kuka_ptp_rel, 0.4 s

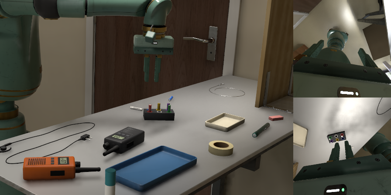R joints 108 62 -101 68 131 -110 -49, 527 -506 130, 0 0 -100, -100 0 0, 17. L joints 138 7 -96 98 162 -103 119, 347 -37 293, 0 0 -100, 0 -100 0, 110. Torso joints 319. Camera 363 -1884 473, 11 95 -28, 99 -9 5

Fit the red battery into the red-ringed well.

END
